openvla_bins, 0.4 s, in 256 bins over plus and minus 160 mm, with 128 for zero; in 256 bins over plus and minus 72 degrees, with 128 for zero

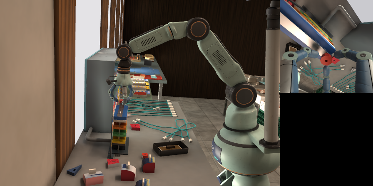R -87 47 1325, -6 97 24, -25 -25 94, 44, tips 0 -30 133, 25 15 132, -26 15 132. Base. Camera 577, 7 -97 -25

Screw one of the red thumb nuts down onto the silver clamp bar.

128 128 128 133 43 107 80 128 128 128 128 128 128 128 128 128 128 128 128
